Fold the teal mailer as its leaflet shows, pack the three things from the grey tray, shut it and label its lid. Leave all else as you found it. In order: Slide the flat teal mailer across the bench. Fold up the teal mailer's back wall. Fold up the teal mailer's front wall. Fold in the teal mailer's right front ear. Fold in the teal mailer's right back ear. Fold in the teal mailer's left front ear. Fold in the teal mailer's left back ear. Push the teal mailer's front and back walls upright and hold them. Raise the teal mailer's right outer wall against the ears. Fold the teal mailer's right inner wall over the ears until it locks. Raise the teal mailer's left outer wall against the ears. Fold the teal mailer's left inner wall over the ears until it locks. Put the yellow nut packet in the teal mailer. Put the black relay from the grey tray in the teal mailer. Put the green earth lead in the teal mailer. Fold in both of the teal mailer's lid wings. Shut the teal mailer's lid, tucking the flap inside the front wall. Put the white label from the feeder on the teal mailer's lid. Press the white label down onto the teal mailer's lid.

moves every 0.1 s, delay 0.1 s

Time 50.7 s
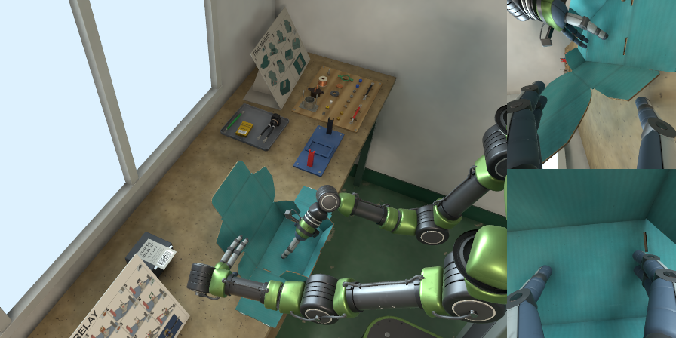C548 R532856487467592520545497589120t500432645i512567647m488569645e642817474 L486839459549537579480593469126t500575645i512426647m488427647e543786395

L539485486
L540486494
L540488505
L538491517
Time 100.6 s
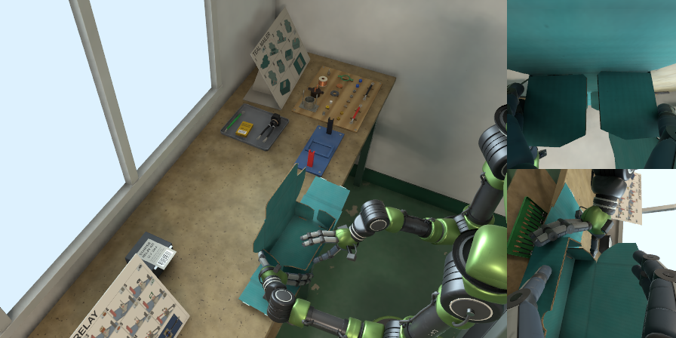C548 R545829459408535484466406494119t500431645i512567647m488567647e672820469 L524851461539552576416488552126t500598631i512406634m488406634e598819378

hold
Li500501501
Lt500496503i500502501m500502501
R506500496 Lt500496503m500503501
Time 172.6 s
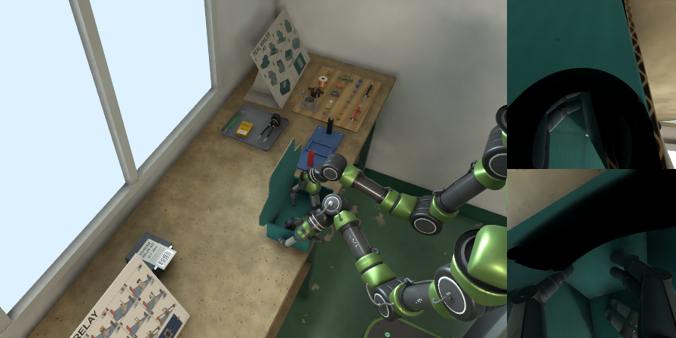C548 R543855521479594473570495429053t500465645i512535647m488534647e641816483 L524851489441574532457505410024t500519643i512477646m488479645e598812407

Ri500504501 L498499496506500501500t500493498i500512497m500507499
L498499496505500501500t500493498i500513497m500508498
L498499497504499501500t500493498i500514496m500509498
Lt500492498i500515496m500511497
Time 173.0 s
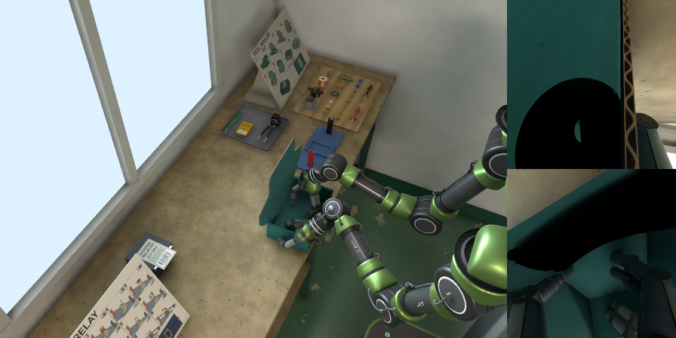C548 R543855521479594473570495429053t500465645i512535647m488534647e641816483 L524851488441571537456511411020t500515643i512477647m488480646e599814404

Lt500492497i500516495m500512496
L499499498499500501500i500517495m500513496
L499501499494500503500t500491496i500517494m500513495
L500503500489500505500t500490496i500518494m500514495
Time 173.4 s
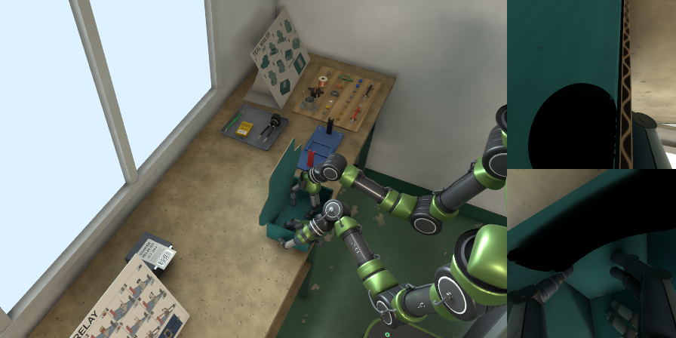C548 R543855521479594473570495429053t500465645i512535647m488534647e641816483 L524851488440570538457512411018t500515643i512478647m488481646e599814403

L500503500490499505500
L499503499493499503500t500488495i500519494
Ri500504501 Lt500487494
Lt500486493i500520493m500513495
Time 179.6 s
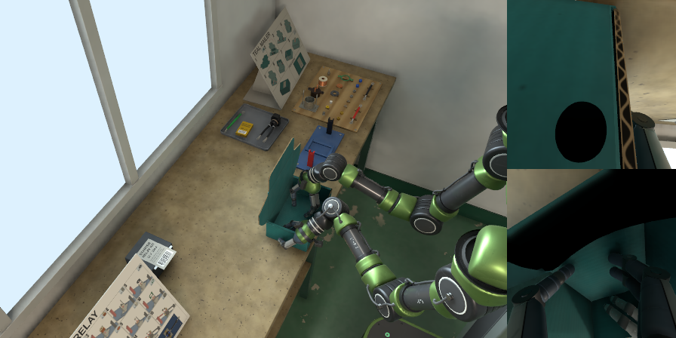C548 R543855522479594473570495429049t500466645i512532646m488534647e641815483 L524854488439573531457503410012t500513643i512485645m488483646e598812408

L499516498
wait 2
L499511499501500507500
L499506499
L499501500500500506500
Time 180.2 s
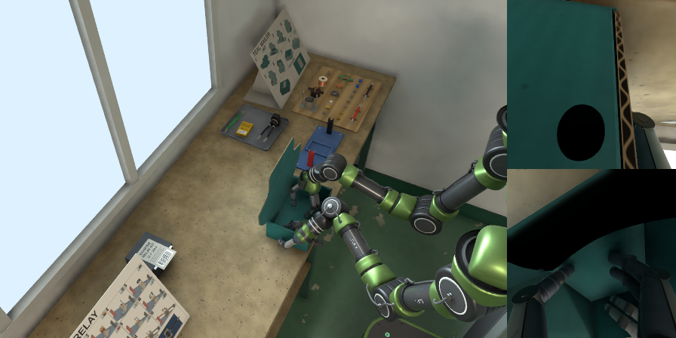C548 R543855522479594473570495429049t500466645i512532646m488534647e641815483 L524854488440574530457503410012t500513644i512485645m488483646e598812408

L500498500
L500497500t500498499
hold
Lt500498499
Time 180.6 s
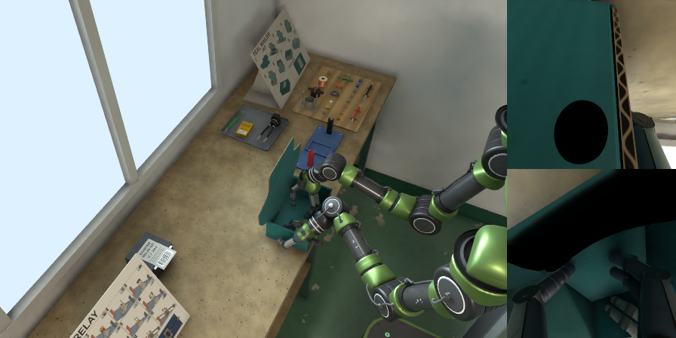C548 R543855522480594473570494429049t500468645i512533646m488534647e641816483 L523853488438573530457501410012t500513643i512485645m488483646e598812408

Lt500498499
hold
R503505498 Lt500504502i500501502m500503501
R504490500 L501501500t500505502m500504500
R504471502 L501502500i500502501m500505500
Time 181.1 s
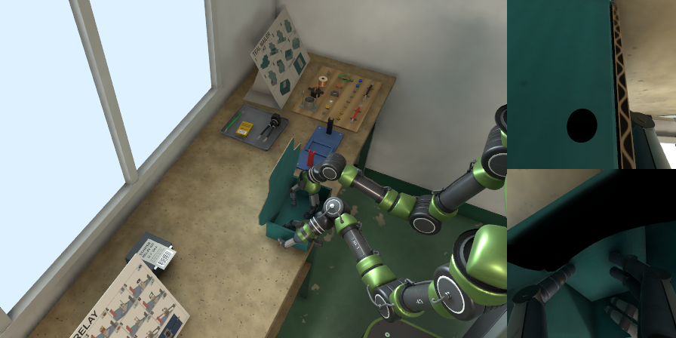C548 R543855522480594473570494429049t500467645i512533646m488534647e641815483 L523853488437572530457500410012t500513643i512485645m488483647e599812407

R504453505t500498500i500501500 L500502499i500505500m500506500
R505444506 Li500505500m500505500
R508444508 Lt500501501i500505500m500502500
R512447511 L498502499t500498500i500502499m500503499
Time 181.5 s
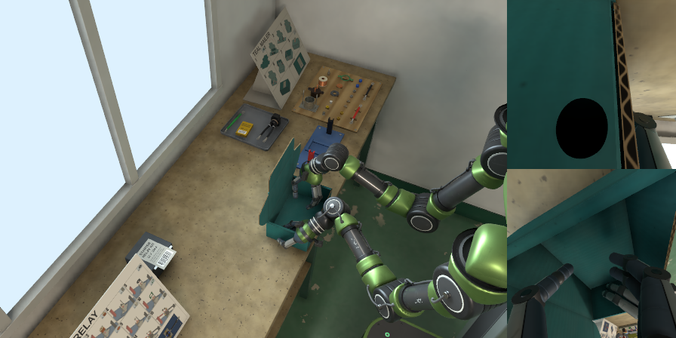C548 R544843523481594472570493429052t500465645i512534647m488534647e639815485 L523853488437572531457501410012t500517645i512488647m488488647e599813407

R518456520 L487502501t500491497i500506497m500507497
R524465530 L475501503500500501500t500484493i500512494m500513494
R528473537 L465501505t500481490i500515492m500516492
R528476537 L461501506500501501500
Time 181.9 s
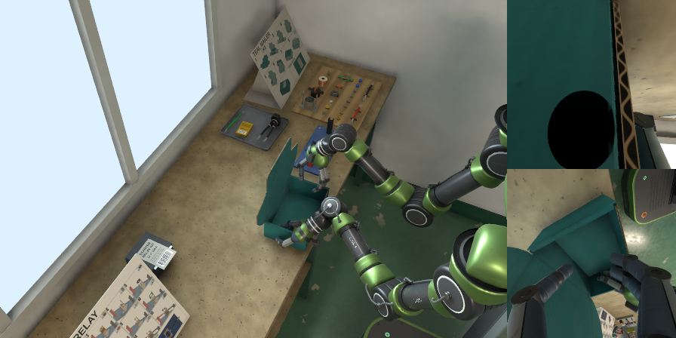C548 R550826530481594472570493428053t500464645i512534647m488534647e636813490 L520853489437572531456501410005t500513644i512491646m488491646e597812408

R520484526 L460501506t500483492i500516493m500516493
R511491512 L461501506500501502500
L461501505500501502500
L463501505t500487494i500512495m500512495
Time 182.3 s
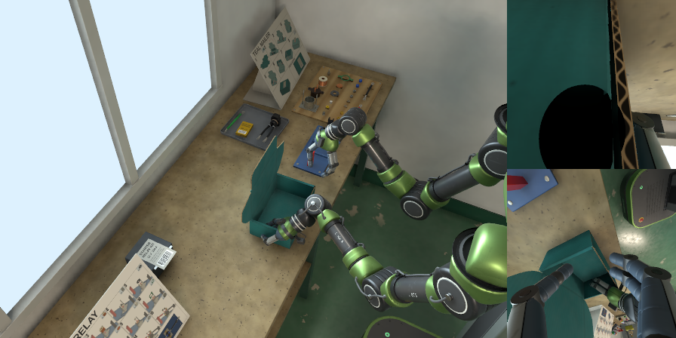C548 R557820540481594472570493429053t500464645i512534647m488534647e636811495 L507853492438572531455500410004t500512643i512491646m488492646e590808414

L474501503501501501500t500495498i500504498m500504498
Lt500501500i500499500m500499500
L496501499t500502500i500498500m500498500
Lt500503500i500497500m500497500
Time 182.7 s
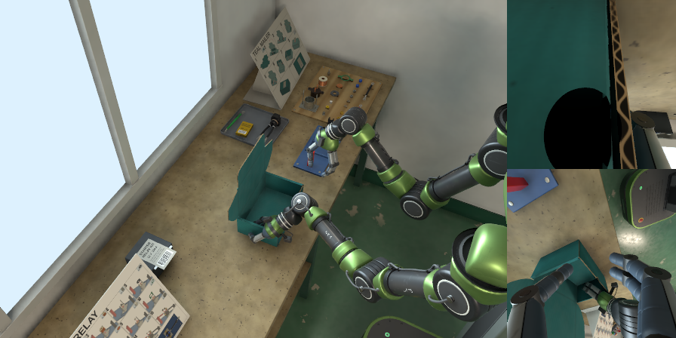C548 R557820540481594472570493429053t500464645i512534647m488534647e636811495 L497853494438572532454500411006t500513644i512490646m488491646e585804418

Lt500504500i500496500m500496500
Lt500513501i500486500m500485500
Lt500511501i500486500
Lm500489500
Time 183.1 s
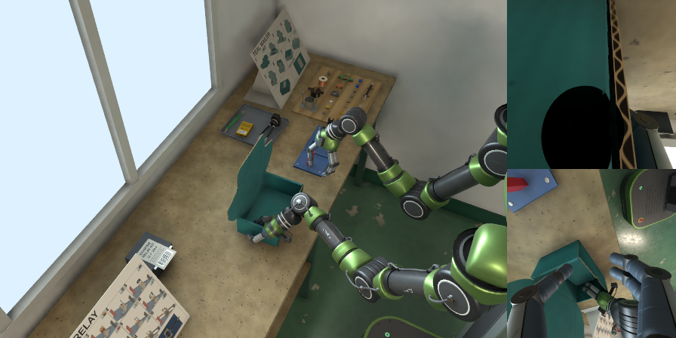C548 R558820540481594472570493429053t500464645i512534647m488534647e636811495 L497853494438572532454500411018t500519644i512485646m488485646e585804418

Lt500503501
hold
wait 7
L500499498
L504483496
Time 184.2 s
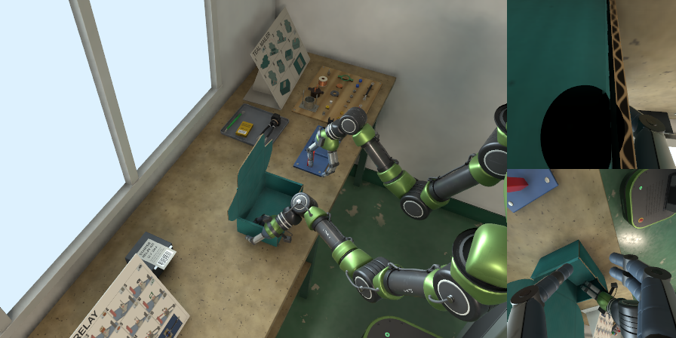C548 R558820540481594472570493429053t500464645i512534647m488534647e636811495 L497853494438572532454500411037t500528646i512474646m488474646e585804418

L508465494
L515450491
L519449489
L515464491
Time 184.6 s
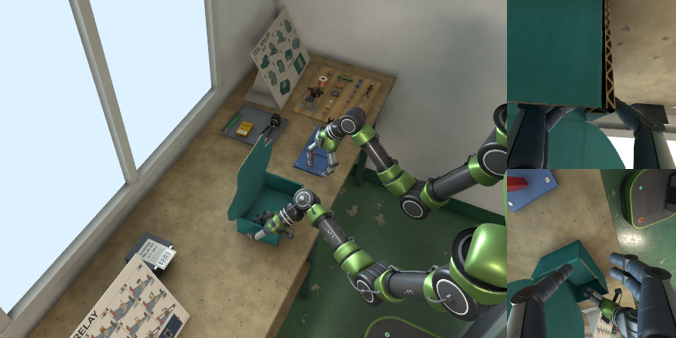C548 R557820540481594472570492429053t500464645i512534647m488534647e636811495 L499844492438571532454500411037t500528646i512474646m488474646e587806416

L508482495
hold
hold
hold
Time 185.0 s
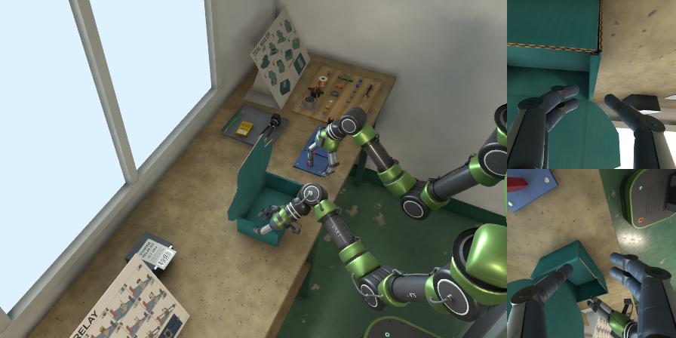C548 R558820540481594472570493429053t500464645i512534647m488534647e636811495 L503835490438571532454500411037t500528646i512474646m488474646e589807414

hold
hold
L500499498
R500499497 L500499497
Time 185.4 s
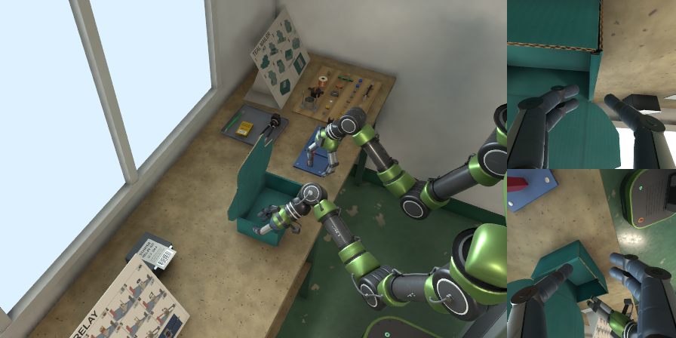C548 R557820540481594472570493429053t500464645i512534647m488534647e636811495 L503835490438571532454500411037t500528646i512474646m488474646e589807414

hold
hold
L501499498
hold
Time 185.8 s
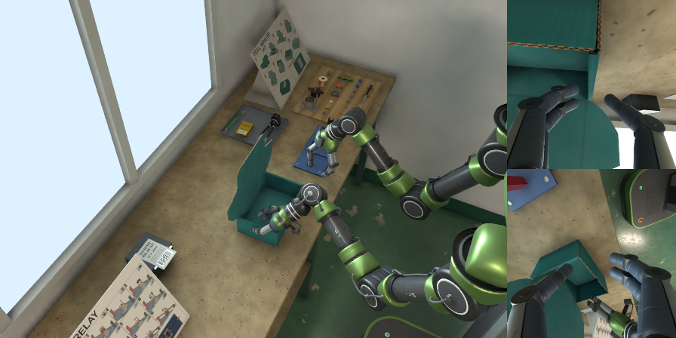C548 R557820539481594472570493429053t500464645i512534647m488534647e636811495 L503835490438571532454500411037t500528646i512474646m488474646e589807413

hold
R513497504504504497500t500494500i500507500m500507500 L503490481499507499500t500507500i500493501m500493501
R526496508507508494500t500492500i500508500m500509500 L506480462498515498500t500511500i500489501m500488501
R535494511510511491500 L508473447497520498500i500490500m500489500
R538494510510512490500m500504500 L510470442496522498500
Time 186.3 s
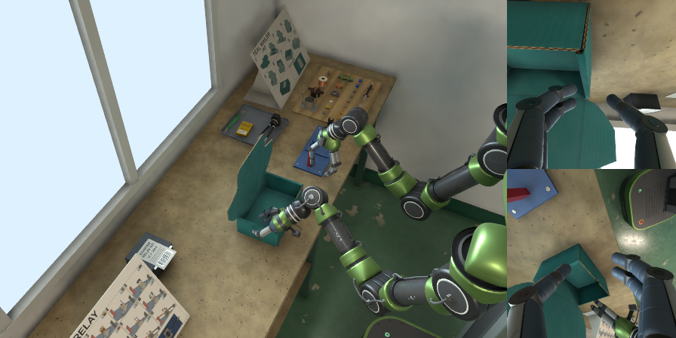C548 R561820541483595476567493426062t500460645i512539647m488539647e637812494 L504832485441572535448499415047t500533646i512468647m488469647e591810408

R537494512511513490500t500499500 L510471442496522498500
R537495513510513490500 L509472443496522498500m500499500
R537495513510513489500 L509473443496521498500
R535495512510512490500 L510473442496521499500
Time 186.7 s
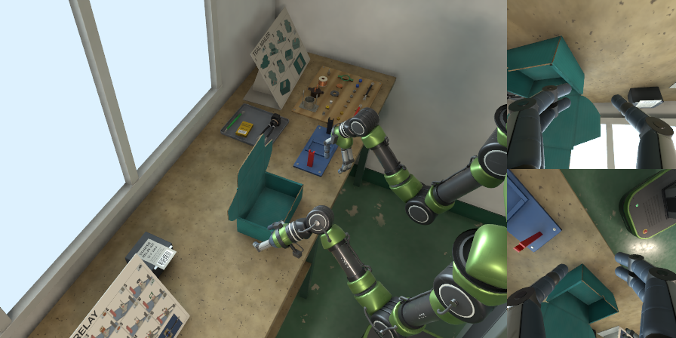C548 R574818546491599490554496416068t500457645i512542647m488542647e640814491 L507822465454576546427498431059t500538646i512463646m488462647e596817392

R525496508507508493500 L511472442496522499500
R513498503504504496500 L512472441496522500500
L512473441496522500500
L512475442496522500500
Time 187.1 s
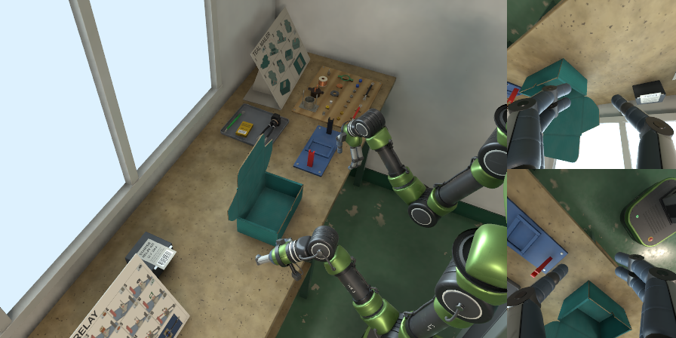C548 R584817549500600499544499410068t500457645i512542647m488542647e642815490 L511813445468579553412496453059t500538646i512463646m488462647e601819382

L512475442496522500500
L513474442496522500500
L513474442496522501500
L514475443496522501500
